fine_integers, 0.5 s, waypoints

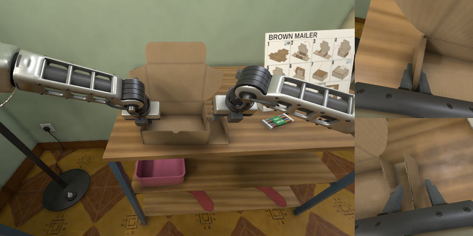R 512 -159 62, 47 1 -88, 0 -100 -1, 50. L 538 108 26, 50 0 -87, 0 -100 0, 9. Base. Head 0 42. Camera 122 0 410, 74 0 -67, 0 -100 0
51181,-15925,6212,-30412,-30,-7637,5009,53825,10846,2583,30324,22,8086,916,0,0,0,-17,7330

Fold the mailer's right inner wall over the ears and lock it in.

51234,-15912,6183,-30406,-42,-7649,9,54064,11058,1945,30202,12,8618,0,7,3,2,-17,7330
